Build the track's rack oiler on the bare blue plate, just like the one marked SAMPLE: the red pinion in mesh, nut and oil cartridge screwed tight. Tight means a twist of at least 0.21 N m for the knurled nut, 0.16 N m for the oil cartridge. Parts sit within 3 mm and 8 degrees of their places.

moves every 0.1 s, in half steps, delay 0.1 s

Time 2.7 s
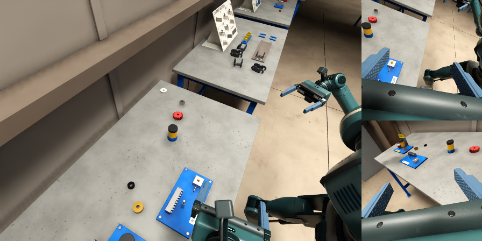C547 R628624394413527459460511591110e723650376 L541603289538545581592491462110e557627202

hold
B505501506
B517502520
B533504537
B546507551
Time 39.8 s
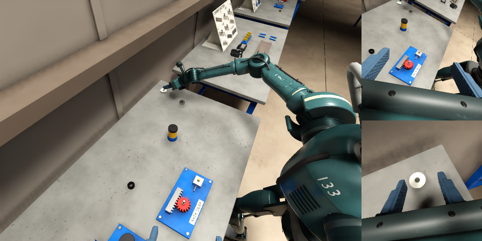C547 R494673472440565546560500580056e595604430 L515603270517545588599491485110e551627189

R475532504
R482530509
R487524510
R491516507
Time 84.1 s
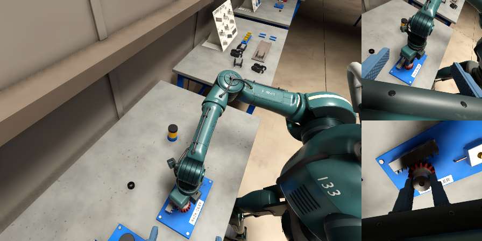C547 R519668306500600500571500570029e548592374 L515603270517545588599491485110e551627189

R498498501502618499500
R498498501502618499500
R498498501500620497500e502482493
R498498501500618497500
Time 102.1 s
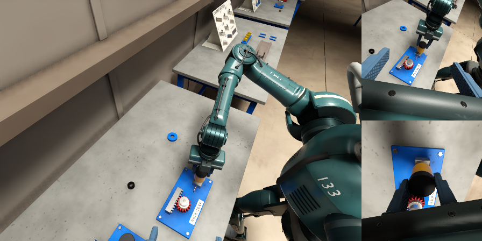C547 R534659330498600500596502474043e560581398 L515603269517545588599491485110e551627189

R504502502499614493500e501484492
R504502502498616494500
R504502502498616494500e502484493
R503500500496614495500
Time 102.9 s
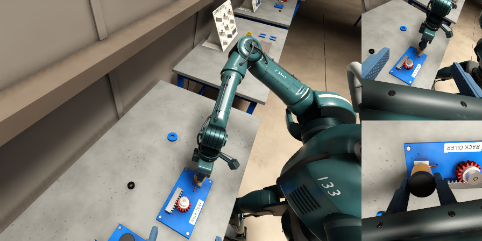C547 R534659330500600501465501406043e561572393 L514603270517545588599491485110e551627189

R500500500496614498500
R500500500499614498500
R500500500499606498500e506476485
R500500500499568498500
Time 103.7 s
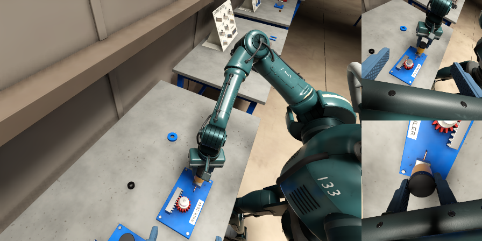C547 R534659330500600501400500493043e562566389 L514603270517545588599491485110e551627189

hold
hold
hold
R500500500500474500500
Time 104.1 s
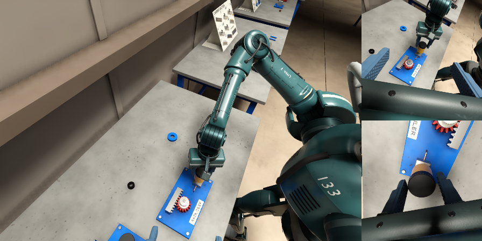C547 R534659330500600500400500493053e562566389 L515603270517545588599491485110e551627189

R500500500500428503500
R500500500500394503500e495522516
R501500502501384502500
R500500500501382502500e495524514
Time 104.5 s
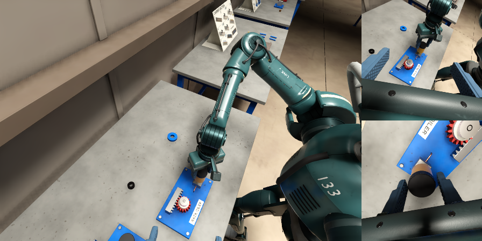C547 R534659330500600500413500450053e562569391 L514603270517545588599491485110e551627189

R500502500500382503500
R501500502500382503500e498522514
R500500503501382502500
R500500500501382502500e496518508
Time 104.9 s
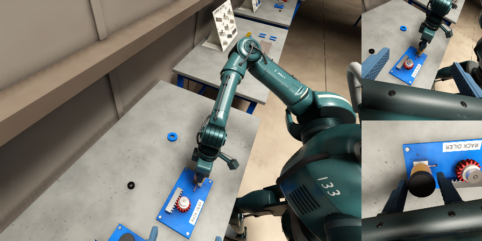C547 R534659330500600500482500402053e561574395 L514603270517545588599491485110e551627189

R500500500500382500500
R500500500500384503500e499516508
R500500503500384503500
R500500500501382502500e498516507
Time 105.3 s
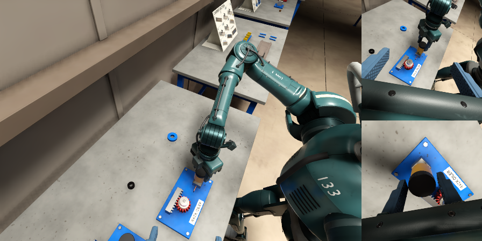C547 R534659330500600500563500422053e560578397 L514603270517545588599491485110e551627189

R500500500501382502500
R500500500500382503500e498514504
R500500500500382503500
R500500500501382502500e498512504
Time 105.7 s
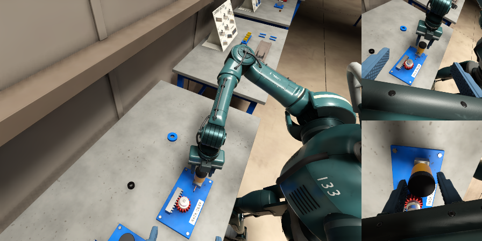C547 R534659330500600500600500499053e560582398 L514603270517545588599491485110e551627189

R500500500501382502500
R500502500500382503500e499512506
R501502502498382501500
R500500500500382503500e500510503
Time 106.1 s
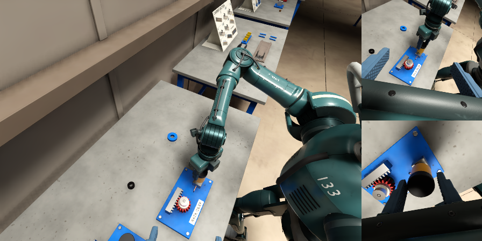C547 R534659330500600500566500575053e560585399 L514603270517545588599491485110e551627189

R500500500501382502500
R500498500501408502487
R500500500500454500500
hold
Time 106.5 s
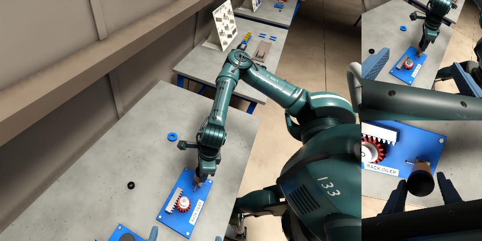C547 R534659330500600500491500600051e559588400 L514603270517545588599491485110e551627189

R500502503500500500500
R500502503500528500500e500492497
R500502503502574499500
R500502503500608497500e503486500
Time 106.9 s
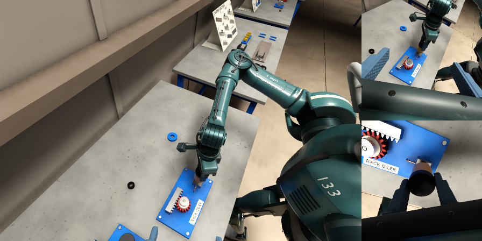C547 R534659330500600500493500600043e559587400 L515603270517545588599491485110e551627189

R500502503500620497500
R500502503500624497500
R501502504500624497500e503484498
R501500504500624497500
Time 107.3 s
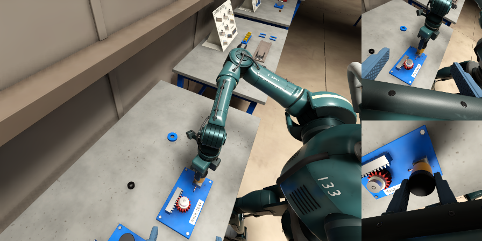C547 R534659330500600499568501573043e559585399 L515603270517545588599491485110e551627189

R501500504502622496500
R501500504502622496500e500482490
R501500504501624494500
R501500504501624494500
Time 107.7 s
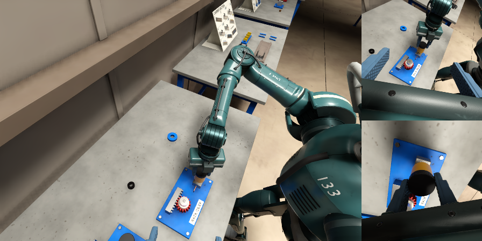C547 R534659330499600500600501494043e560582398 L514603270517545588599491485110e551627189

R501502504499622496500e502482493
R502502503500622497500
R502500503499624496500
R502500503499622496500e504480492
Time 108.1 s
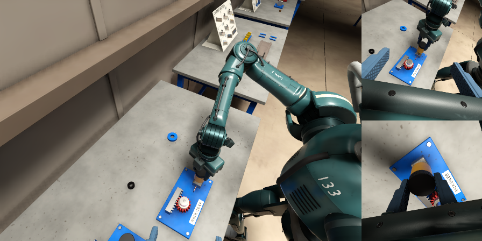C547 R534659330499600500558501419043e560578396 L515603270517545588599491485110e551627189

R502500503499622496500
R501500502499624496500e504478489
R501500502499624496500
R501500502499622498500e505474484
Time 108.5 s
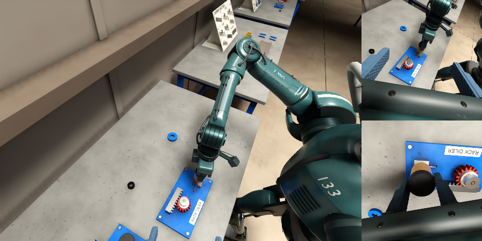C547 R534659330500600500474500403043e561574394 L514603270517545588599491485110e551627189

R501500502499620498500
R500500500500620497500
R500500500500620497500e505472481
R500500500500594497500
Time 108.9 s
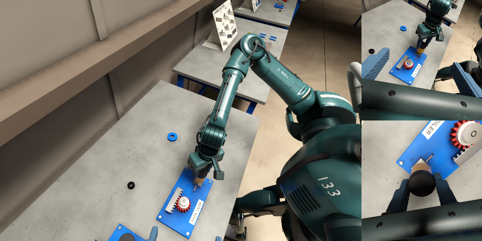C547 R534659330500600500409500460043e562569391 L515603270517545588599491485110e551627189

R500500500499548498500
hold
hold
hold
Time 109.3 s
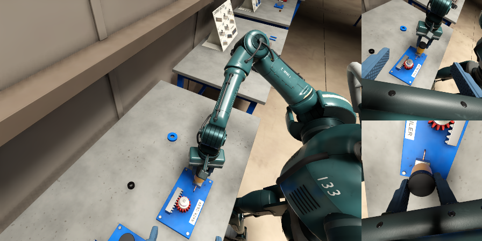C547 R534659330500600500400500502043e562566389 L515603270517545588599491485110e551627189

R500500500502500499510
hold
hold
hold
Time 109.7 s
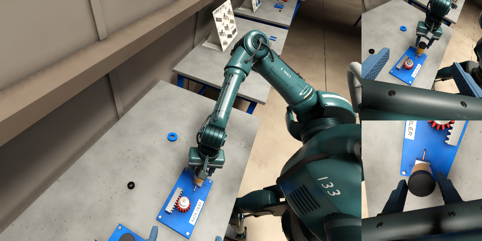C547 R534659330500600501400500502053e562566389 L514603270517545588599491485110e551627189

R500500500498474501500
R500500500498426501500e498516514
R500500500500392500500
R500500500501382502500
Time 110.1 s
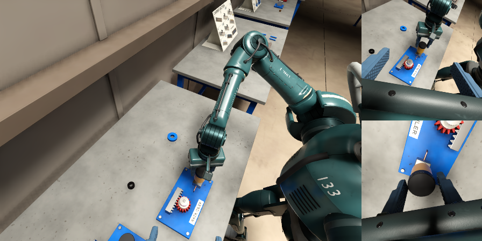C547 R534659330500600500403500477053e562568390 L515603270517545588599491485110e551627189

R500500500500382503500e495522514
R501500502500380503500
R501500502501380502500
R500502500501380502500e496522511
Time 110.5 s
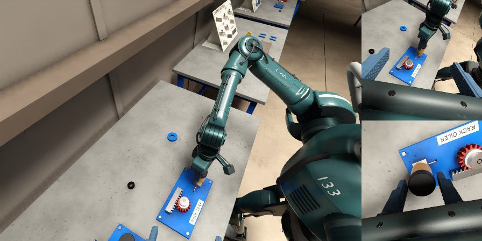C547 R534659330500600500455500411053e561573394 L515603270517545588599491485110e551627189

R500500500500380503500
R500500500500380503500e498516507
R500500500501380502500
R500502500501380502500
